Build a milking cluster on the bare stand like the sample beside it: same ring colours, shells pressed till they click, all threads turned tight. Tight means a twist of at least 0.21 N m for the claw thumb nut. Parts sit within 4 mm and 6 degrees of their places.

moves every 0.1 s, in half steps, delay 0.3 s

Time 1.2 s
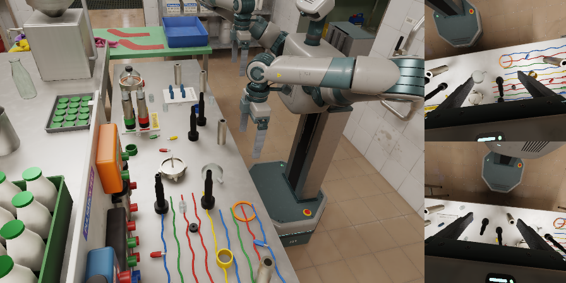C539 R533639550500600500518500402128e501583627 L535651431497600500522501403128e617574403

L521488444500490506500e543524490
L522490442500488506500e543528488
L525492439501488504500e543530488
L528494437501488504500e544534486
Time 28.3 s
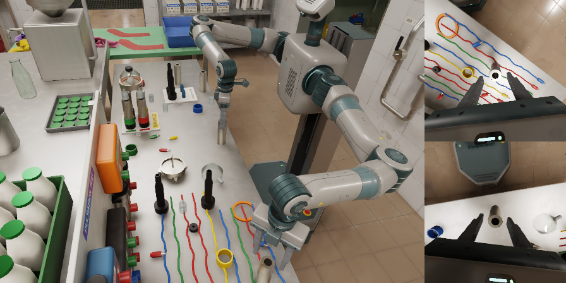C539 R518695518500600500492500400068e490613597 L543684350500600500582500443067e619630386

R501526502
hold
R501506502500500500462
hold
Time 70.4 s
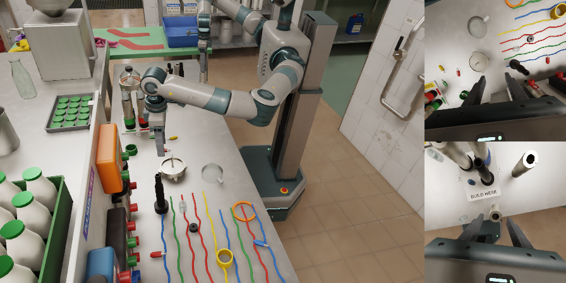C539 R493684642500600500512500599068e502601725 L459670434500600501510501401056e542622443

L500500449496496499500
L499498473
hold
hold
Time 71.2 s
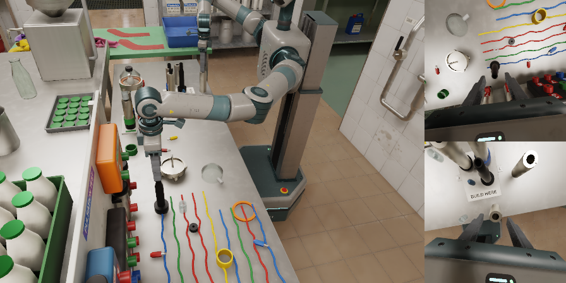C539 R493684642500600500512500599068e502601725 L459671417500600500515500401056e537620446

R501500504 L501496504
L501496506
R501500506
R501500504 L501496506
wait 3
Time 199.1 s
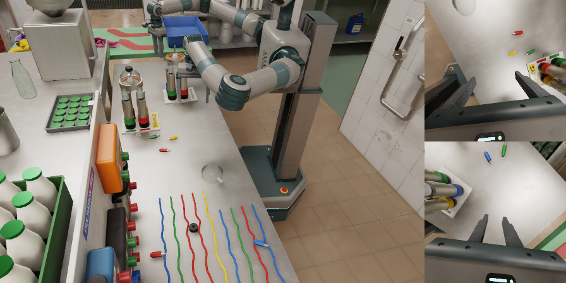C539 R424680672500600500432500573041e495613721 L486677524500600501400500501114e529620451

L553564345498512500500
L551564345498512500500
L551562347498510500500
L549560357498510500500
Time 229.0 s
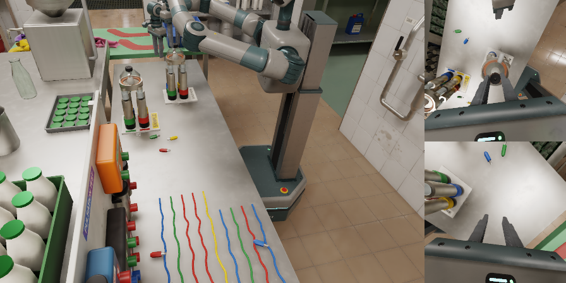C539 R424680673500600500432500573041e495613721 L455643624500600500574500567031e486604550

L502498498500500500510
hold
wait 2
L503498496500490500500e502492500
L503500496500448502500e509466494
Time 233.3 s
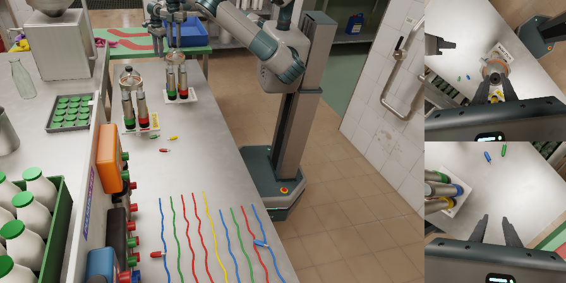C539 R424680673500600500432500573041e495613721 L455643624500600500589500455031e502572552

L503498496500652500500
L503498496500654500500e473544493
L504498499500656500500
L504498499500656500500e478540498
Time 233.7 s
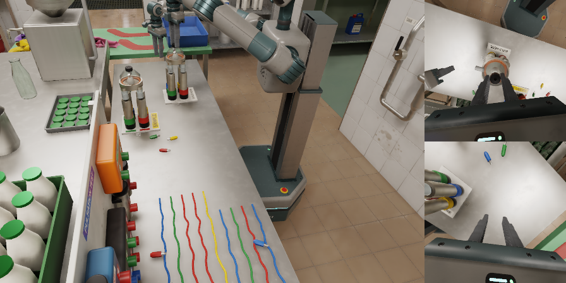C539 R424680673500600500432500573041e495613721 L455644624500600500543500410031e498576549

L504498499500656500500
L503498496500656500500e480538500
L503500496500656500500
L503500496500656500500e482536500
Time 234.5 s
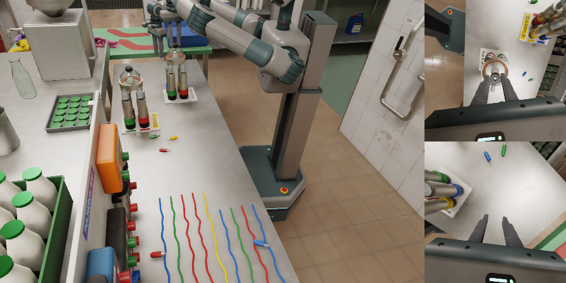C539 R424680673500600500432500573041e495613721 L455644623500600500402500481031e492588547

L502498498500656500500
L502498498500656500500
L502498498500656500500e490528508
L502498498500656500500
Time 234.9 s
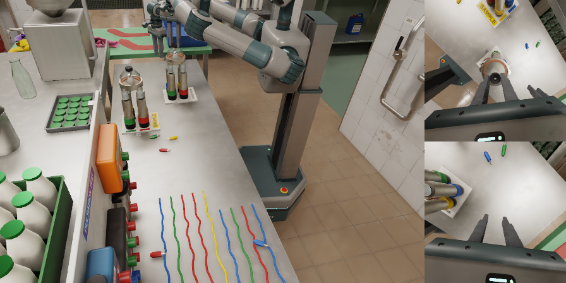C539 R424680673500600500432500573041e495613721 L455644623500600500421500562031e490592547

L502498498500656500500
L503498496500656500500e493522505
L502498498500656500500
L502498498500654500500
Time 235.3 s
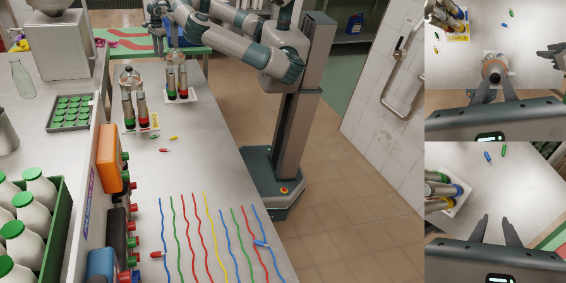C539 R424680673500600500432500573041e495613721 L455644623500600500495500600031e488597548

L502498498500626500500
L502498498500580500500
hold
hold
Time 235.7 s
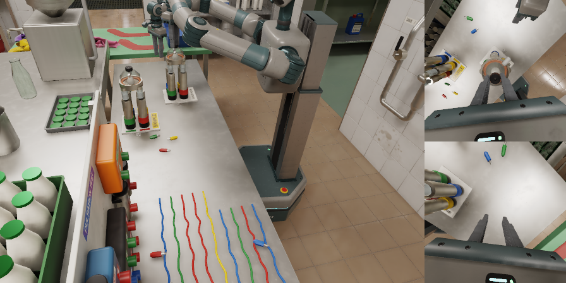C539 R424680673500600500432500573041e495613721 L455644624500600500562500578031e487600548

hold
hold
L503498496500500500510
hold
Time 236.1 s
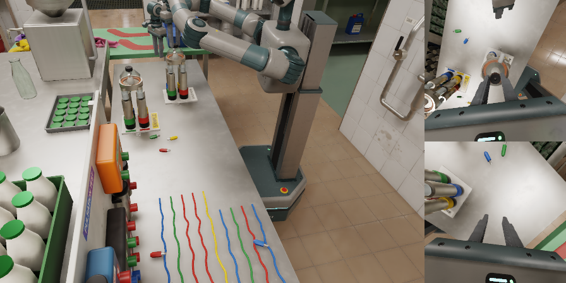C539 R424680673500600500432500573041e495613721 L455644624500600500574500567031e487601548

hold
hold
L504498499500490500500e504488503
L504498499500448500500e510468500
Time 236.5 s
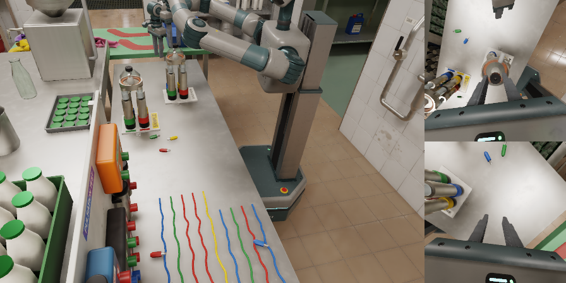C539 R424680673500600500432500573041e495613721 L455644623500600500574500567041e487601548

L502498498500402502500
L503498496500366502500e513464498
L503498496500352500500
L503496496502346500500e510472500
L503498496502346500500
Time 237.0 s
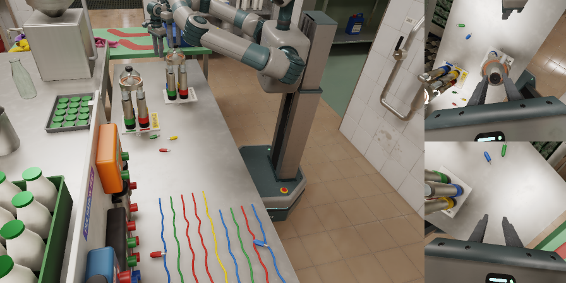C539 R424680673500600500432500573041e495613721 L455644623500600500541500591041e489596548

L503496496500344502500e512474502
L504498499500344500500
L504496499500344500500e513472507
L504498499500344500500
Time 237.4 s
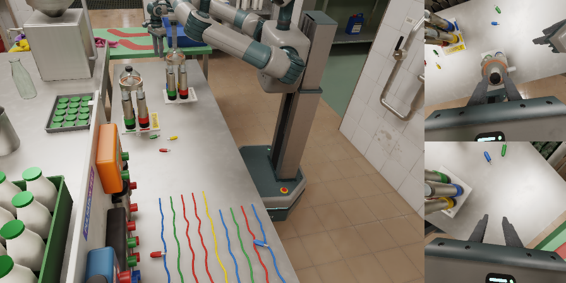C539 R424680673500600500432500573041e495613721 L455644623500600500459500591041e490591547

L502498498500344500500e515470507
L502498498500346500500
L502498498500352500500
L502498498500356500500
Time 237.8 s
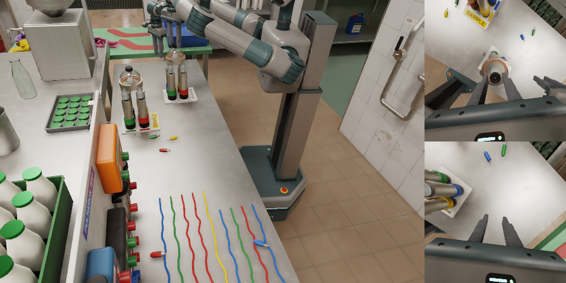C539 R424680673500600500432500573041e495613721 L455644623500600500408500539041e493586547

L502498498500356500500
L502498498500352500500e514476511
L502496498500348502500
L504498499500346502500e522468514
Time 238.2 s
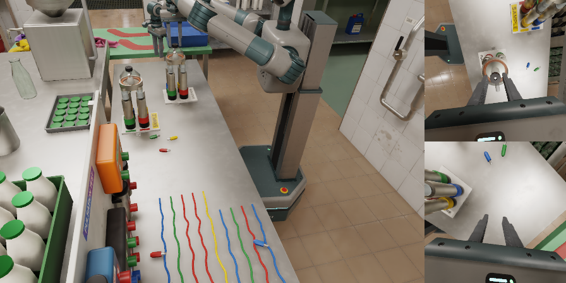C539 R424680673500600500432500573041e495613721 L455644624500600500413500450041e495582548

L504496499500346502500
L502498498500344500500e523470519
L500498498502344500500
L501498496502344500500e524466523
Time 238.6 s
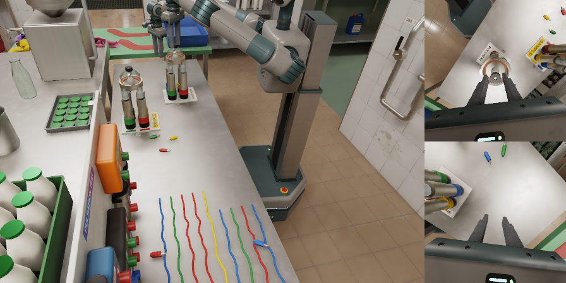C539 R424680673500600500432500573041e495613721 L455644624500600500479500402041e498577550

L503498496500344500500
L503496496500348500500e531466531
L502496498500384500500
L502498498500430502500
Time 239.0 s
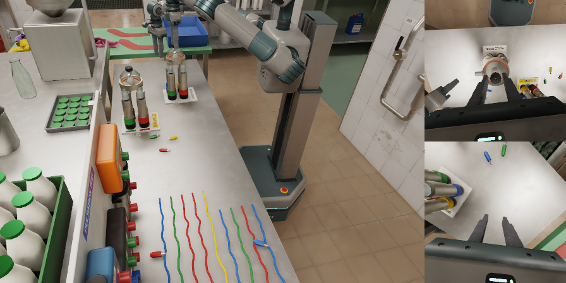C539 R424680673500600500432500573041e495613721 L455644624500600500561500420041e502571552

hold
hold
L503498496
hold
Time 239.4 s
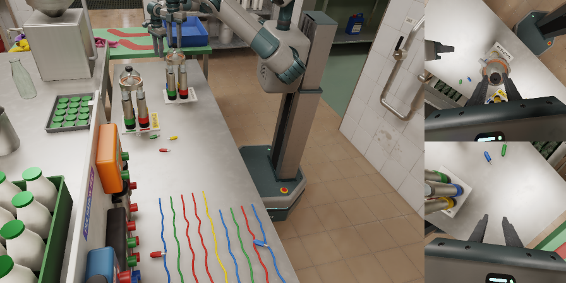C539 R424680673500600500432500573041e495613721 L455644624500600500591500459041e506567555

L502498498500500500483
hold
L502498498
hold
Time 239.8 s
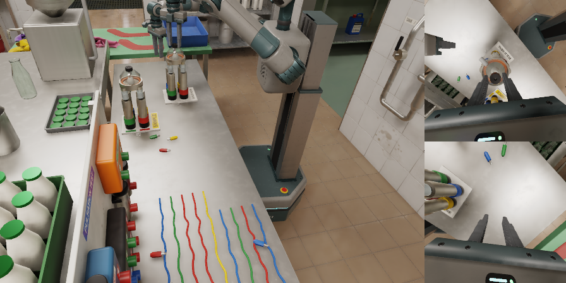C539 R424680673500600500432500573041e495613721 L455644624500600500592500461031e506567555

L502498498502518500500e482520490
L502498498502562500500
L502498498500606500500
L502498498500638498500
L504498499500650498500e465550481
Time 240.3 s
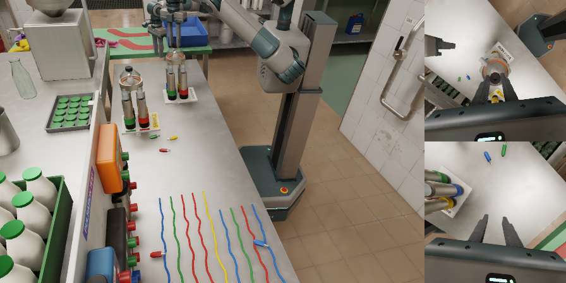C539 R424680673500600500432500573041e495613721 L455644624500600500584500446031e504568554

L505498497500654498500
L505498497500654498500e472544486
L505498497500654498500
L505498497500654500500e475542493
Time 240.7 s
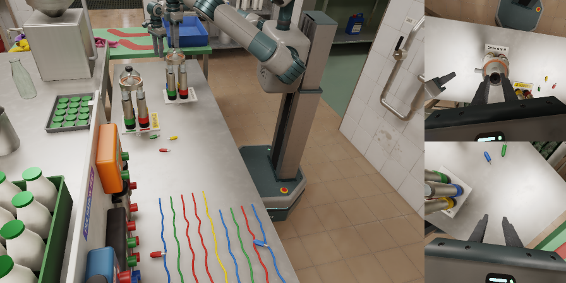C539 R424680673500600500432500573041e495613721 L455644624500600500529500404031e499575550

L505498497500648500500
L505498497500644500500e486528499
L505498497500644500500
L503498496500648500500e487524502
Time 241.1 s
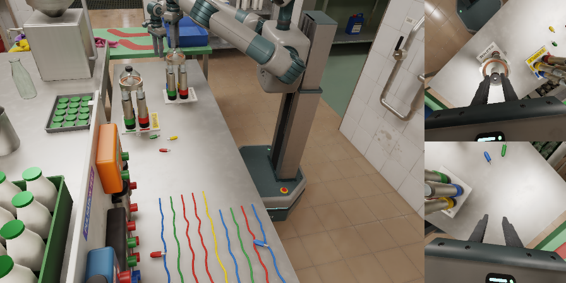C539 R424680673500600500432500573041e495613721 L455644623500600500440500420031e495581548

L503498496500652500500
L503498496500654500500
L503498496500656500500e483536505
L503498496498656500500
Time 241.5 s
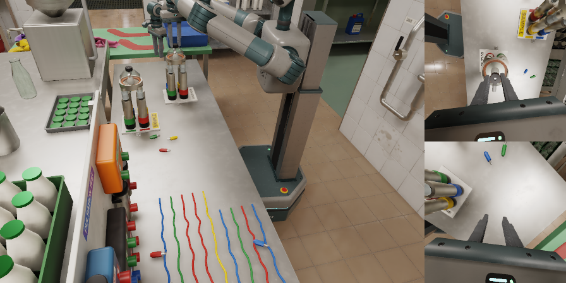C539 R424680673500600500432500573041e495613721 L455644623500600500401500489031e493585547

L502498498498656500500e488530510
L502498498500656500500
L502498498500656500500e488530508
L503498496500656500500
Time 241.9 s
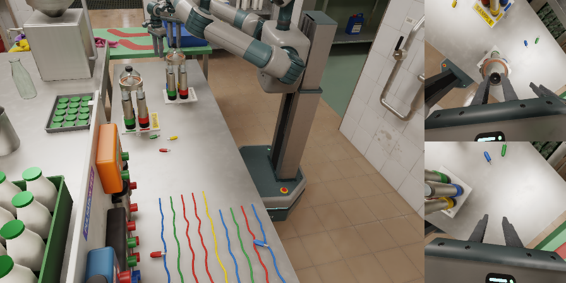C539 R424680673500600500432500573041e495613721 L455644623500600500420500560031e491590547

L502498498500656500500e490526508
L502498498500656500500
L502498498500656500500
L502498498500648500500e492522511
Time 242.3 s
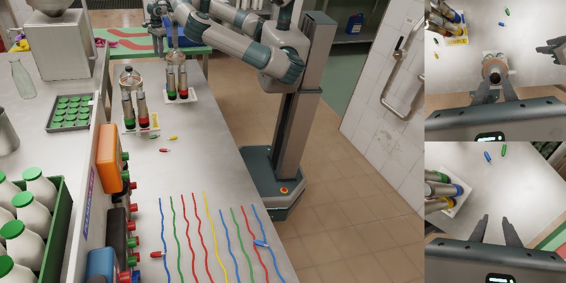C539 R424680673500600500432500573041e495613721 L455644623500600500504500600031e489595547

L502498498500608500500
L502498498500562500500
hold
hold
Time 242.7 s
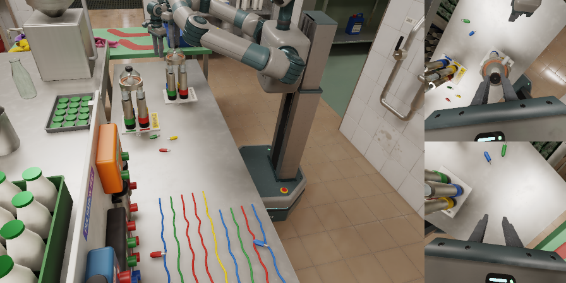C539 R424680673500600500432500573041e495613721 L455644623500600500570500572031e488598547

hold
hold
L503498496500500500510
hold
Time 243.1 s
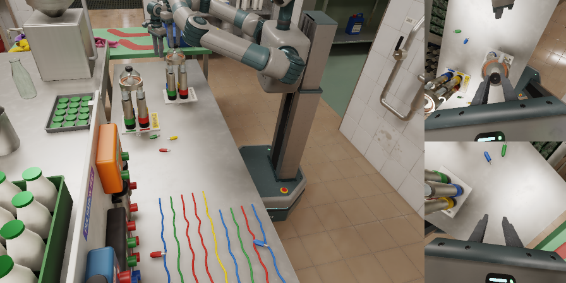C539 R424680673500600500432500573041e495613721 L455644623500600500574500567031e488598547

hold
hold
L502498498500474500500
L502498498500428500500e509474504
L502498498500386500500e516458501
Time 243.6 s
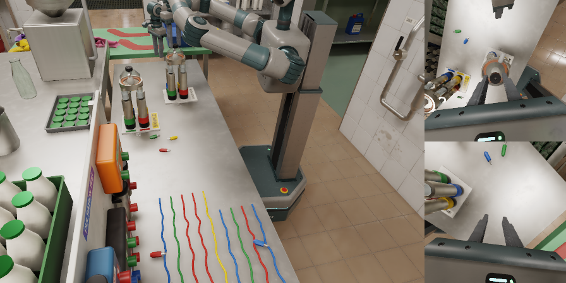C539 R424680673500600500432500573041e495613721 L455644623500600500574500567041e488598547

L505496497500360500500
L505496497500350500500
L505498497500346500500e512474502
L503498496500344500500
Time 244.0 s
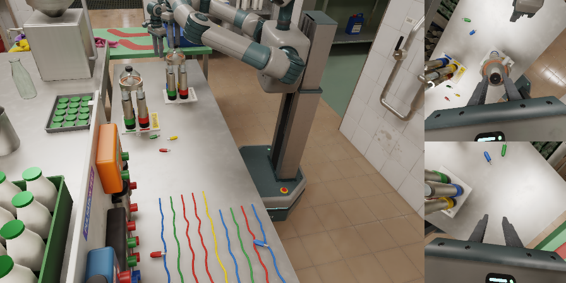C539 R424680673500600500432500573041e495613721 L455644623500600500534500594041e490593547

L503498496500344502500e513470505
L505496497500344502500
L504498499500344500500e515470507
L504496499500348500500
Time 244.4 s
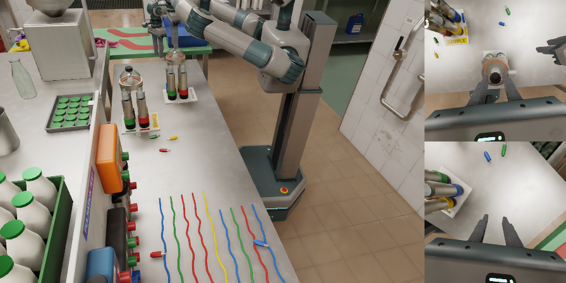C539 R424680673500600500432500573041e495613721 L455644623500600500442500582041e491589547

L502498498500354500500
L502498498500358500500
L502498498500354500500
L504498499500350502500e514476511
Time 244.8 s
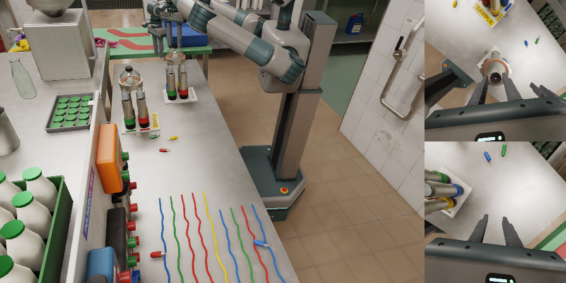C539 R424680673500600500432500573041e495613721 L455644623500600500401500513041e494584547

L504498499500346502500
L504498499500346502500e521468516
L502496500502344500500
L500498500502344500500e524466521
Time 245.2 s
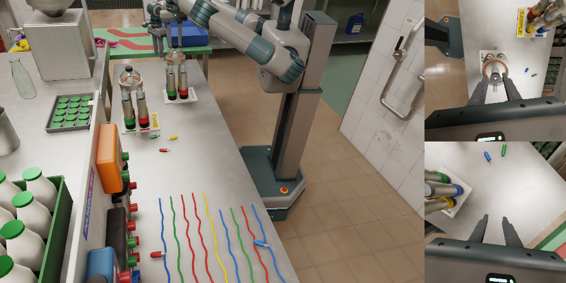C539 R424680673500600500432500573041e495613721 L455644623500600500417500444041e496579548

L500498498502344500500
L502498498500344500500e527464528
L502496498500344500500
L502496498500344500500e528468532
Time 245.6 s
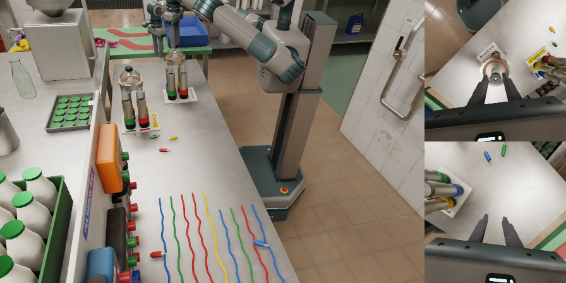C539 R424680673500600500432500573041e495613721 L455644624500600500488500401041e500573551

L500498498500346500500
L501498496500360502500e528472532
L501498496500402502500
L502496498500446502500
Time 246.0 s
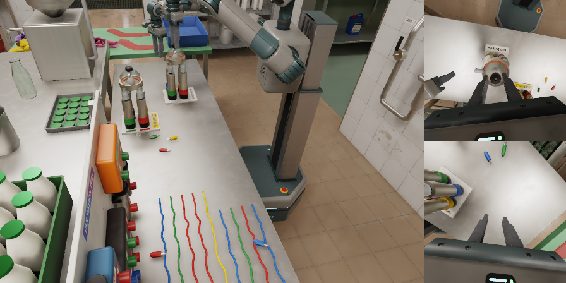C539 R424680673500600500432500573041e495613721 L455644624500600500574500433041e505567555

L503498496
hold
hold
L502498498502500500483
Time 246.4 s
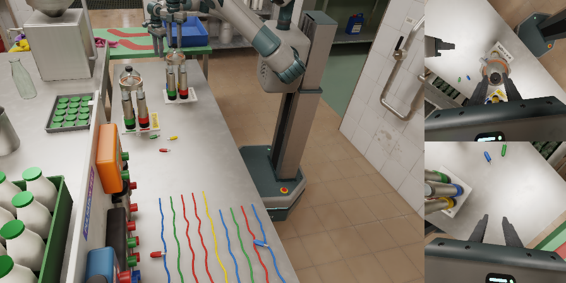C539 R424680673500600500432500573041e495613721 L455644624500600499592500461041e508564558

hold
hold
hold
L502498498500502500500
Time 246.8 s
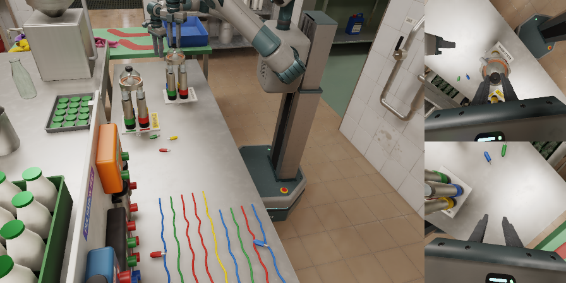C539 R424680673500600500432500573041e495613721 L455644623500600500592500461030e508564557

L504498499500536500500e471534482
L504498499500582500500e450556466
L505498497500622498500
L503498496500644498500
L503498496500652498500e462554478
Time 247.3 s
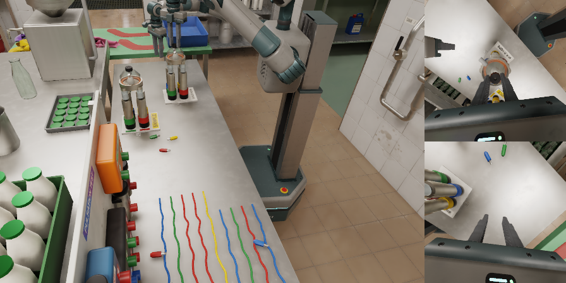C539 R424680673500600500432500573041e495613721 L455644624499600499580500440030e506567555

L505498497500654498500
L505498497500654498500e473544491
L505498497500654498500
L505498497500652498500e476540495
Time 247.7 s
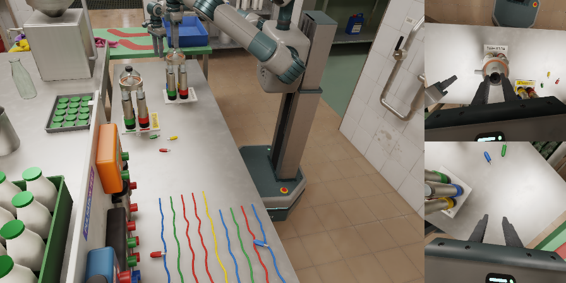C539 R424680673500600500432500573041e495613721 L455644624499600500510500401030e499575550

L505498497500646500500
L503498496500642500500e484528501
L503498496500646500500
L503498496498650500500e485530503
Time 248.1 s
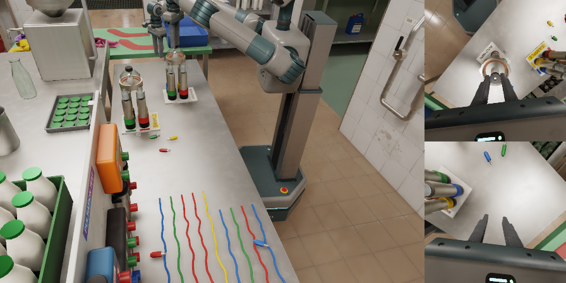C539 R424680673500600500432500573041e495613721 L455644623500600500434500425030e495581547

L503498496500654500500
L503498496500654500500e485532503
L501498496500656500500
L501498496500656500500e487532506
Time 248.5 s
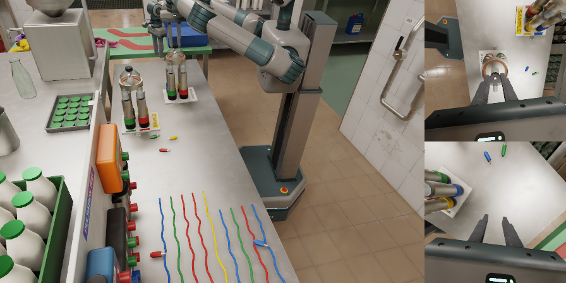C539 R424680673500600500432500573041e495613721 L455644623500600500401500487030e493586547

L501498496500656500500
L500498498500656500500e488530508
L502498498500656500500
L502498498500656500500
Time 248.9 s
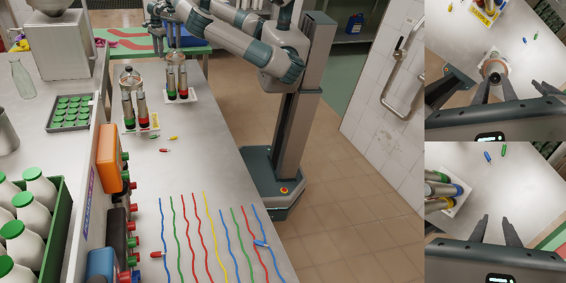C539 R424680673500600500432500573041e495613721 L455644623500600500433500574030e491590546

L502498498500656500500e490528508
L502498498500656500500
L502498498500656500500e492524511
L502498498500634500500
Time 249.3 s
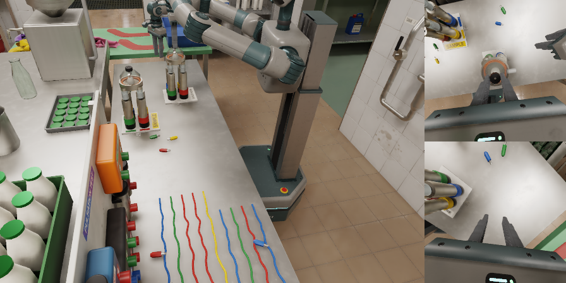C539 R424680673500600500432500573041e495613721 L455644623500600500501500600030e489595547

L502498500500590500500
L502498498
hold
hold
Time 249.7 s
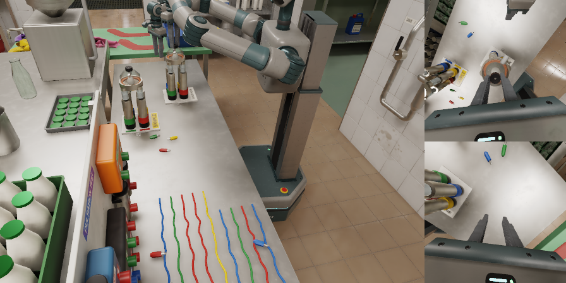C539 R424680673500600500432500573041e495613721 L455644623500600500569500572030e488598548

hold
L502498498500500500511
hold
hold
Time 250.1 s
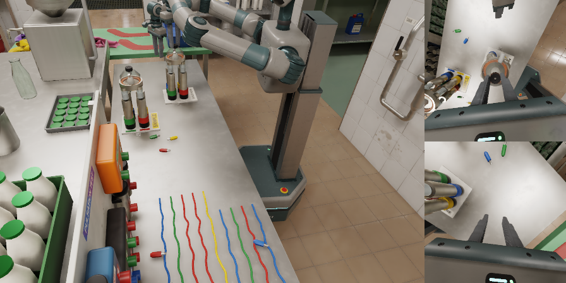C539 R424680673500600500432500573041e495613721 L455644623500600500574500567030e488599548

hold
L502498498500494500500
L503498496500458502500e504490501
L503498496500410502500
L503498496500372502500
